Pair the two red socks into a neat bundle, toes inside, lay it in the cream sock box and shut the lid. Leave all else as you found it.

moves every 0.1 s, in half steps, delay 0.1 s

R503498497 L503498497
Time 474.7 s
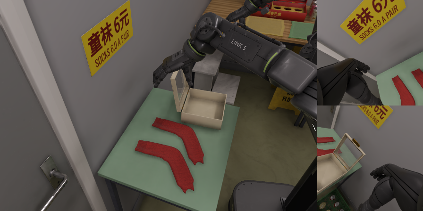C543 R577623489500600500401500513081t513490603i518589604m503590605r489590602l476588586e675582496 L508609390500600500599500487081t513510603i518411604m503410605r489410602l476412586e572568322

B500503499
B502510496
B504519491
B505528487
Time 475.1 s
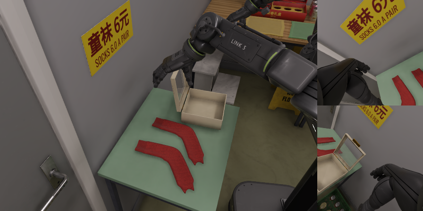C543 R578623488500600499401500514081t513490603i518589604m503590605r489590602l476588586e675582494 L508609389500600499599500486081t513510603i518411604m503410605r489410602l476412586e572568321

B507537484
L501500493 B509546480
B510552477
B511557475
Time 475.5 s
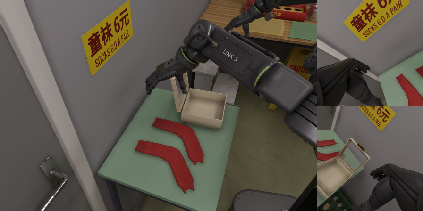C543 R577623475500600500402500519081t513490603i518589604m503590605r489590602l476588586e675581478 L502609380500600500598500481081t513510603i518411604m503410605r489410602l476412586e564568309

B512562473
B513565471
B513567470
B513567470
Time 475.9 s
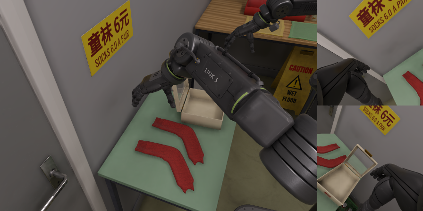C543 R576623454500600500404500528081t513490603i518589604m503590605r489590602l476588586e674581451 L493609366500600500596500472081t513510603i518411604m503410605r489410602l476412586e549568292

B513566471
B513563472
B512560473
B510555476
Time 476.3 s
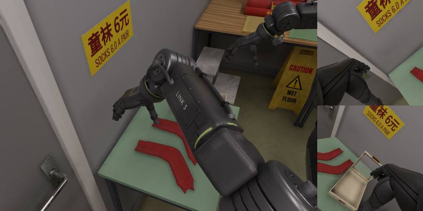C543 R573622433500600500407500536081t513490603i518589604m503590605r489590602l476588586e670582421 L482609353500600500593500464081t513510603i518411604m503410605r489410602l476412586e531568274

B509548479
B508541482
B506533485
B504524489
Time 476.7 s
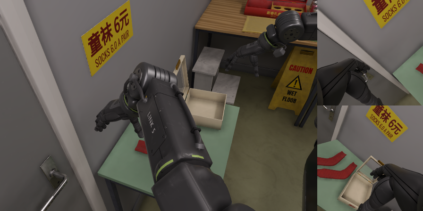C543 R569622418500600500409500542081t513490603i518589604m503590605r489590602l476588586e665582399 L474609343500600500591500458081t513510603i518411604m503410605r489410602l476412586e517568261

B503514494
hold
hold
hold
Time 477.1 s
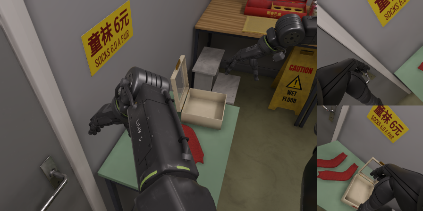C543 R568622415500600500410500543081t513490603i518589604m503590605r489590602l476588586e663582392 L472610341500600500590500457081t513510603i518411604m503410605r489410602l476412586e512568258

hold
hold
R495500493501500501500 L501502493m500501500r500501500
R483516492506500505500t500502500i500499500r500497500l500498501 L518520501501508501500t500498500i500501500r500503500l500502501
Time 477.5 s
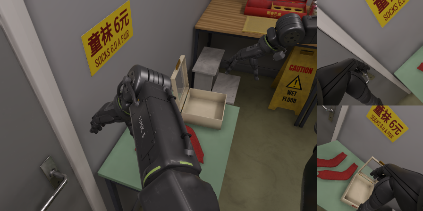C543 R568623415500600500410500543081t513490603i518589604m503590605r489590602l476588586e663582392 L472609342500600500590500457081t513510603i518411604m503410605r489410602l476412586e512568258

R467538492512500511500t500507502i500497501m500498500r500494500l500496502 L537542510501516501500t500493502i500503501m500502500r500506500l500504502
R447562487518500516500t500504501i500496501m500495500r500496500l500497502 L560568517503526503500t500496501i500504501m500505500r500504500l500503502
R431576483521500522500t500507501i500493501m500493500r500494500l500497502 L573586518503532503500t500493501i500507501m500508500r500507500l500503502e490512493
R421586477524498524500m500489500r500495500l500494503e444524565 L582596520503534503500m500511500l500506503
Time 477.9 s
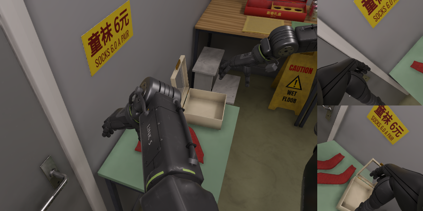C543 R561630415494600507410491543078t513495605i518585605m503586605r490585602l476585588e661580393 L479618344499600501585502448078t513505605i518415605m503414605r490415602l476415588e511569256

R418590474524498527500t500506500i500494500m500488500r500493500l501491504e438580595 L586600521503536503500t500494500i500506500m500506500r500507500l501509504
R417590476524498530500t500509500i500491500m500489500r500490500l501491503e433638612 L587600523503536503500t500491500i500509500m500505500r500505500l501509503
R415588477524500530500t500502500i500499500m500501500r500495500l500497501 L586600524503538503500t500490500i500510500m500507500r500507500l500505501
R416584483523502529500t500507500i500497500m500500499r500495500l500497500 L585598526504536501500t500490500i500510500m500511500r500510500l500505500
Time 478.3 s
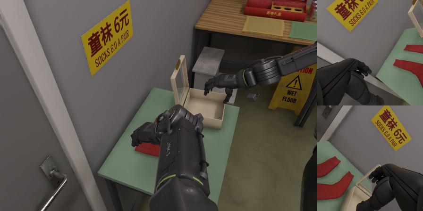C543 R546646411479595521412472539058t513504605i518575606m503573605r490575602l477574592e650590407 L494636349496600503572504430059t513496605i518425606m503423605r490424602l477426592e510571257

R419582491520506523500t500501500i500498500m500495500r500497500l500496500e418790539 L581596527504536501500t500499500i500499500m500502500r500506500
R418578504515508513500t500507499i500491499m500488500r500495500l500495500e415760501 L577592532503534500500i500500499m500501500r500501500
R417572511511506502500t500509499i500490499m500493500r500495500l500495500e407698480 L571586538503530500500t500498500i500504500m500505500r500504500l500505500
R413566521507504490500i500495500m500495500r500495500l500495500 L563580547503528500500t500498500i500504500m500505500r500505500e476570562
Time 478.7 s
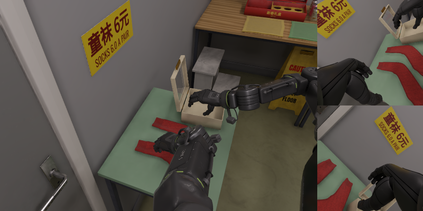C543 R531660411469590531418458538047t513509605i518570605m503567605r490570602l477570592e637635418 L508653355496600505555506417050t513492605i518429605m503429605r490430602l477430591e506577264

R411560533502502480500t500504500i500496500r500495500l500497500 L558574552501526499500i500505500m500505500e479576565
R410554543499502475500i500499500 L554570560501524499500t500497500
R412552547496500472500t500506500i500495500m500498500 L552570561500522500500
R413550548496500472500t500501500i500499500m500499500 L551568563501522501500t500496499i500501500e502574566
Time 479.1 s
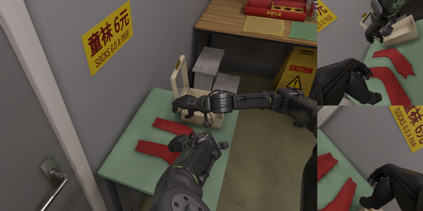C543 R516671418480592533414468539037t513515604i518565605m503564605r490565602l477566592e619654414 L518666365497600506541506409041t513489605i518435605m503435605r490435602l477434592e503589276

R415550549496500472500t500505500i500497500m500498500 L551568563501522501500t500497499i500503500m500502500e504582563
R413550548496500472500t500498500i500501500m500501500 L550568561503522500500i500501500m500501500e508582559
R413548548496500472500 L548566560503522500500e511594556
R423542543497500473500 L545558554503520500500i500499500m500499500e512594546
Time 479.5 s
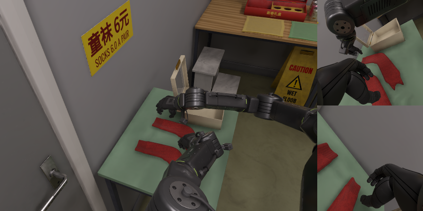C543 R501681427497595529410485540033t513517604i518563605m503563605r490564602l477566592e600658411 L527679376498600506528507404036t513485604i518437605m504437605r490435602l477434592e504602288

R437534534499500477500 L538548545500516500500e510586531
R461520519t500499500 L522530526500510500500
R483508506500500494500 L510514509
hold
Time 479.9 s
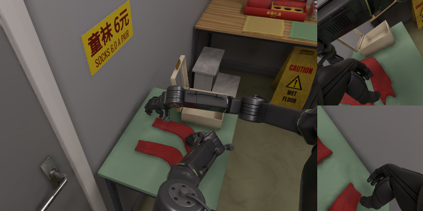C543 R491687433509596528408496540036t513515604i518564605m503564605r490564602l477566592e584656406 L533687384499600506519506402037t513485604i518436605m503436605r490435602l477434592e506616295

L501498499
hold
hold
hold
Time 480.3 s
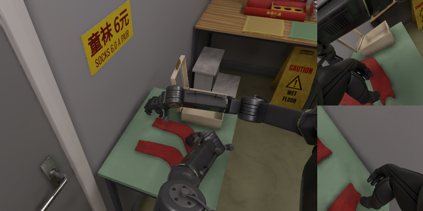C543 R491687433509596528408497540036t513515604i518564605m503564605r490564602l477566592e583656406 L533687384499600507519507402037t513485604i518436605m503436605r490435602l477434592e507617295

R501496499 L501498496
hold
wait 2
R501518499e494500497 L500518497e499528499
R501538499e500512492 L501540499501500501500e498556496
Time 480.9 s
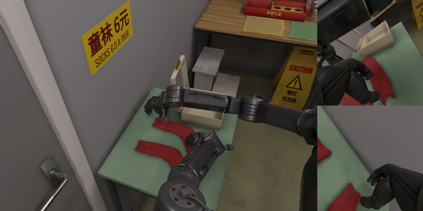C543 R491687433509596528408497540036t513515604i518564605m503564605r490564602l477566592e583656406 L533687384499600507519507402037t513485604i518436605m503436605r490435602l477434592e506617295

R503550500 L501552499e500574494
R504550498 L500550500e503572494
R504542498 L500540500e504562493
R503534497 L503534497e504550493
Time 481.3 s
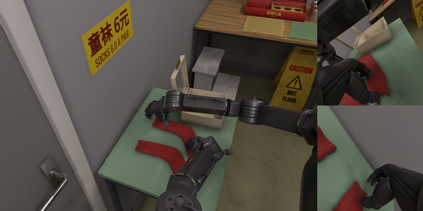C543 R491693433509596528408497540036t513515604i518564605m503564605r490564602l477566592e584658405 L533694384498600507519507402037t513485604i518436605m503436605r490435602l477434592e506627294

R503520497 L503520497
hold
R501504499
Lt500501501
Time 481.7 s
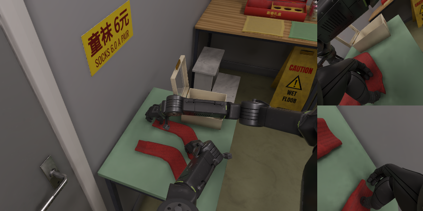C543 R491699433509596528408497540036t512516604i518564605m503564605r490564602l477566592e584659404 L533699384498600507519507402036t513485604i518436605m503436605r490435602l477434592e507633293

hold
Rt501502500i500498500m500497500r500497500l500497500 L500504500t500499501i500503500m500503500r500503500l500503500
R504504498t501504500i500495500m500495500r500495500l500495500 L499504501t500496500i500505500m500505500r500505500l500506500
R506504497r500495500l500495500 L499504504t500495500i500505500m500505500r500505500e503516497
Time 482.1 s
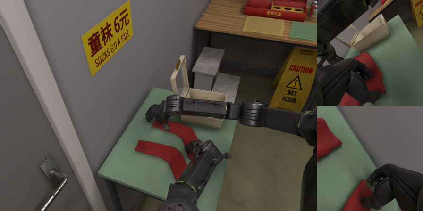C543 R491699433509596528408497540035t512516604i518564605m503563605r490564602l477565592e584659404 L533698384498600507519507402035t512484604i518437605m503436605r490436602l477435592e507633293

R508504497i500495500m500495500r500495500l500495500 L499504507i500505500m500505500r500505500l500505500e506526500
R508504497t501504500i500495500m500495500r500495500l500495500 L498504509i500505500m500505500r500505500l500505500e504526496
R510504495i500495500m500495500r500495500l500495500 L498504509t500494500i500505500m500505500r500505500l500505500e506524500
R510504495t501503501i500494500m500495500r500495500l500495500 L498504509i500505500m500505500r500505500l500505500e506522500
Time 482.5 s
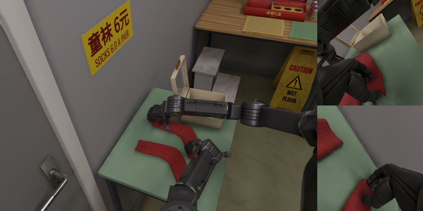C543 R492699433508596528408496540027t511519604i517560606m503557605r490557602l477559592e585660404 L533698385498600507519507402028t512483605i518443605m504443605r490443602l477442592e508636293

R510504495t501503501i500494500m500495500r500495500l500495500 L498504509t500493500i500505500m500505500r500505500l500505500e507522501
R510504495t501504500i500493499m500495500r500495500l500495500 L499504507t500492500i500505500m500505500r500505500l500505500e507522498
R510504495t501505500i501492499m500495500r500495500l500495500 L498504509t500492499i500505500m500505500r500505500l500505500e507522498
R510504495t501505500i501493499m500495500r500495500l500495500 L499504510t500491499i500506500m500505500r500505500l500505500e508522500
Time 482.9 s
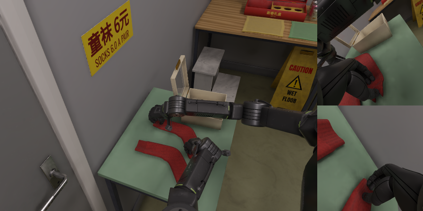C543 R494699432508596528408496540015t512525604i517555606m503550605r490550602l477551592e586660404 L532698387498600507519507402017t512479605i518450606m504450606r490450602l477449592e508639293

R511504494i500494500m500495500r500495500l500495500 L499504510t501491499i500506500m500506500r500505500l500505500e509520502
R511504494t501504500i500494500m500495500r500494500l500495500 L499504507i500506500m500506500r500505500l500505500e509520502
Rt500505500i500493500m500495500r500494500l500495500 Lt501494500i500506499m500505500r500505500l500505500
R507502498t500505500i500491499m500494500r500494500l501494500 L500500500t500494500i500505499m500506500r500506500l500505500
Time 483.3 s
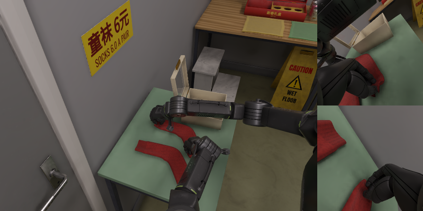C543 R495699431508596528408496540006t512529604i518551606m503545606r490544603l476546592e588660405 L532699389498600507519507402004t512473605i518457606m504456606r490455602l477454592e510642294

R503490497t500505500i500490498m500495500 L500488497t500493500i500504499r500505500l500504500e498508493
R500474494499500499500t500505500i500490497 L498472496t500491499e497510489
R498456490t500506500i500493498m500497499 L498458493t501493498i500502499e492502488
R498448487499500501500t500508499 L498450490t501488496i499505498m500504497
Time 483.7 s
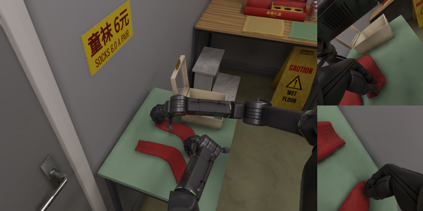C543 R495696431508596528408497540000t512532606i518544606m503539606r490538603l477540592e588660405 L532696389498600507519507402000t512471606i518459605m503460607r490461603l476460592e510644293

R499448489t501508498i499497499m500498499 L499450489t502483494i499507497m500506497
R498452490t501512496i499494498m500497498 L498454490t502481494i499507497
R497468494t502518494i498491496m501496497 L498468493
R498482496t502519494i499490496m501496498
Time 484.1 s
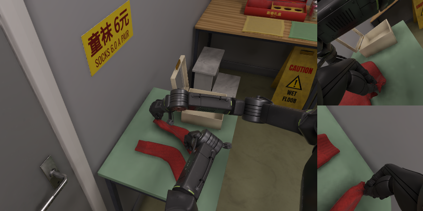C543 R495688430508596527408496540000t512533606i518543606m503538605r490538603l477540592e587658407 L531688387498600507519507402000t512470606i518460605m502461606r490462602l476460592e508641291

hold
R503498497500498500500
hold
Ri497490496
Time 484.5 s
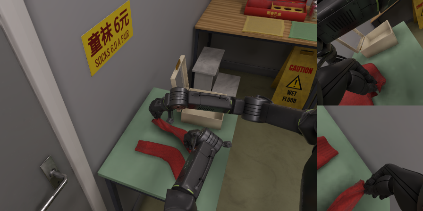C543 R494687429508596527408496540000t512536605i520543606m503539606r490538603l477540592e587657407 L531687387498600507519507402000t512470606i518460605m502461606r490462602l476460592e507640291

hold
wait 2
R500486479490496505500 L506486484500496500500
R501472460482492508500 L510474468500492500500
R498460439472488510500e507492507 L513462450500488500500
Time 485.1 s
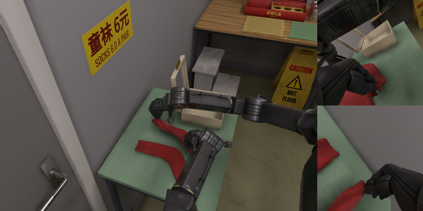C543 R494686428506597524408496538000t511536605i519544606m503539606r490538603l477540592e587657407 L531686386498600507520507402000t512470606i518460605m502461606r490462602l476460592e507640291

R494458427468486511500e508482512 L510460439500486500500
R485468421471488511500e501474514 L503470435500488500500
R477484425475490510500e489480506 L488486435500490500500
R467506435483492506500 L474508439
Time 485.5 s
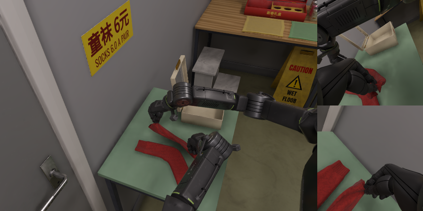C543 R493680415499600508405496532000t511536605i519544606m503539606r490538603l477540592e589655409 L533680376497600507528508404000t512470606i518460605m502461606r490462602l476460592e503638285

R460524442 L463524445
R458536451496498502500 L459536452500498500500
R460542455 L460542458
R464542462 L466546463e491516457
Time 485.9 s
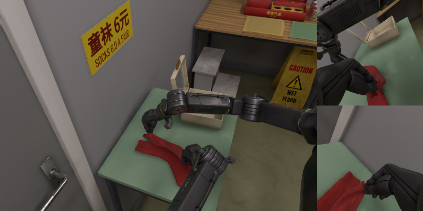C543 R485685405497600501405496530000t511536605i519543606m503539606r490538603l477540592e584655406 L526684367497600508530508405000t512470606i518460605m502461606r490462602l476460592e499640275

R471542466 L470546467
R476542473 L476542473
R480540477 L479540476
R484534482 L484534482
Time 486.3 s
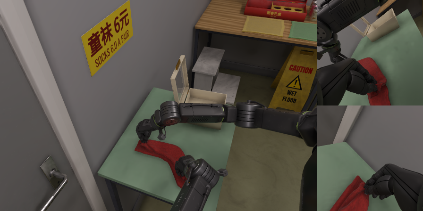C543 R481691400497600501405496530000t511536605i519543606m503539606r490538603l477540592e579659401 L522691362498600507530508405000t512470606i518460605m502461606r490462602l476460592e498643268

R488528486 L489528485
R490516493t502510496i499494497m500499498r500503500l499503500 L495516487t502487495i499503498m501501498r500497500l500498500
R490506496t502506498i499496499m500500499 L501506487t501491498i499500500m501499499l500497500
R492500500t502496499i499503499m500507499r500508500l500506500 L504500487t501500499i500491501m501491500r500491500l500490500
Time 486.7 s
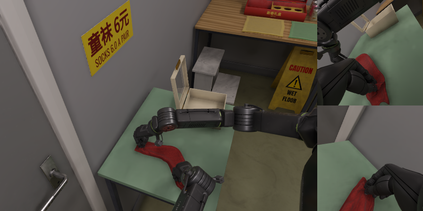C543 R478697398496600501405496530000t511536605i519544606m503540606r490540602l477541592e577660399 L519697359497600507530508405000t512470605i518460605m502460606r490460602l476459592e498646264

R490498502t502499499i499500499m500503499r500504500l500504500 L505500486t501495499i500496501m501496500r500496500l500496500
R490496502t502493499i499505499m500508500r500508500l500507500 L505498486t501501499i500490500m501491500r500492500l500494500
R489496503t502497499i500502499m500503500r500503500l500503500 L505498486t501499499i500494499m500498500r500499500l501499500
R489496501t501492499i500507499m500507500r500507500l499507500 L505498486t501505499i500488499m500494500r500494500l500494500
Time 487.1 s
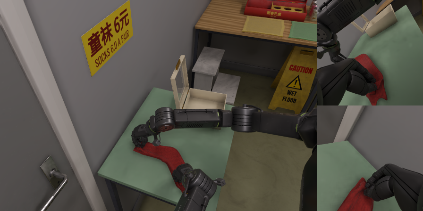C543 R476697398497600501405496530000t512533604i518546605m503545605r490545602l477547592e575660398 L520697357498600507530508405001t512468605i518455606m503454606r490454602l476453592e498646262

R490498502t500490500i500511500m500510500r500509500l500510500 L505498486t500510500i500490500m500491500r500491500l501492500
R494498500t500486501i500515501m500515500r500513500l500515500 Lt500515500i500487500m500486499r500489500l500486500
Rt500489501l501511500 Lt500513500i500491500m500488499r500487500l500487500
Rm500507500r500508500l501507500 Li500494500m500493500l500491500
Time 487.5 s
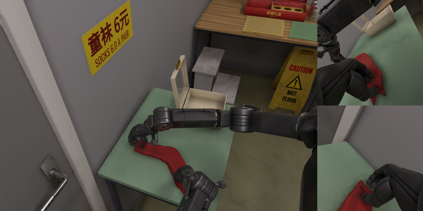C543 R474697399496600501405496530027t513520604i518560605m503559605r490558602l476561592e573659397 L520697355497600507530508405027t513480604i518440605m503441605r490443602l477440592e498646261

Lt500504500
R501498499l500502500
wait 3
L503500500
hold
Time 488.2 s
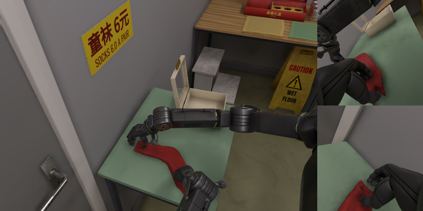C543 R474697399496600501405496530036t513515605i518563605m503564605r490564602l477566592e573659397 L520697355498600507530508405037t513486604i518436605m503436605r490435602l477434592e498646261

hold
hold
R499492499 L500502497
R496484499 L497508497
R494478497 L494512497
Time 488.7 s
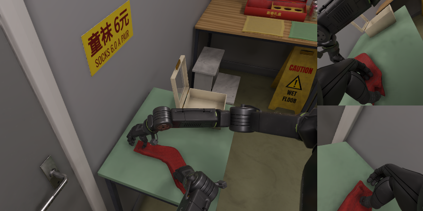C543 R473696399496600501405496530036t513515605i518563605m503564605r490564602l477566592e573659397 L520697355497600507530508405037t513486604i518436605m503436605r490435602l477434592e498647261

R494474500 L493512499t500497500i500503500m500503500r500503500l500502500
R497466516500498500500 L496508502t500495500i500505500m500505500r500505500l500504500
R502456534500496500500 L496504504i500505500m500505500r500505500l500504500
R504450547500496500500 L496504507i500505500m500505500r500505500l500504500
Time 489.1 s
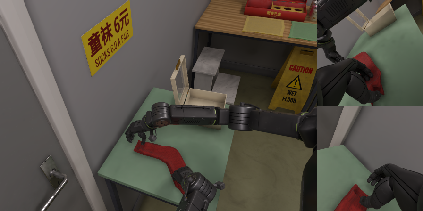C543 R472691400496600501404496529036t513515605i518563605m503564605r490564602l477566592e571657397 L519698355498600507530508405033t513485604i518439605m503439605r490439602l477437592e498647261

R505448551500496500500t500498500i500503500m500502500r500502500l500502500 L498504509t500495500i500505500m500505500r500506500l500505500
R505448551500496500500t500497500 L498504509i500505500m500505500r500506500
R504446549500494500500t500498500 L499504507t500495500i500505500m500505500r500506500l500505500
R505446551t500496500i500503500m500504500r500504500l500503500 L497504506t500495500i500505500m500505500r500506500l500505500
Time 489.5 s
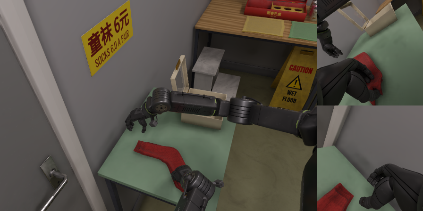C543 R473683409496600501404496526040t513513605i518566605m503565605r489566602l477568592e571652400 L519698357498600507530508405024t513482605i518446605m503446605r490446602l477442592e498647262

R505446551500496500500i500503500m500503500r500503500l500503500 L497504506t500494500i500505500m500505500r500506500l500505500
R507446549500496500500 L496504507t500494500i500505500m500505500r500506500l500506500
R507446549500494500500 L499504507t500494500i500505500m500505500r500506500l500506500
R505446548 L499502507t500494499i500505500m500504500r500506500l500506500
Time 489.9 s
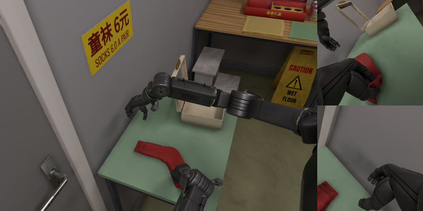C543 R474673419496600501403496524046t513510605i518568605m503568605r489569602l477571592e571646403 L518698359498600507530508405013t513477605i518452605m503452605r489453603l477449592e499647263

R505450545500496500500 L497502506t500493499i500505500m500504500r500506499l500506500
R504464531 Lt500494500i500505500m500504501r500506499l500506500
L499500501t500495500i500505499m500504501l500506500
L499488507496500499500t500493500m500504501r500502500e497482516
